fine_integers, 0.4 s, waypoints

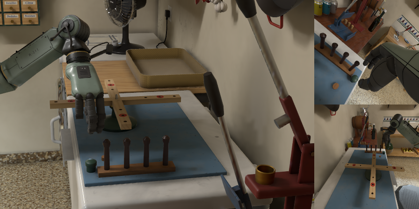R 566 -84 152, 0 1 -100, 35 -94 -1, 46, tips 19 24 149, 31 88 150, 8 88 150, -13 48 79. Base. Camera 758 -1337 681, -1 94 -35, 100 2 3
56578,-8418,15216,-30846,-5519,-30,4553,1932,2372,14907,3057,8836,14989,827,8834,14993,-1332,4828,7948,0,0,0

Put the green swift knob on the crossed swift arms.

56247,-9592,7908,-31000,-5021,18,4530,1935,2525,14908,3059,8740,14988,825,8775,14988,-1331,4828,7959,-5,0,-3
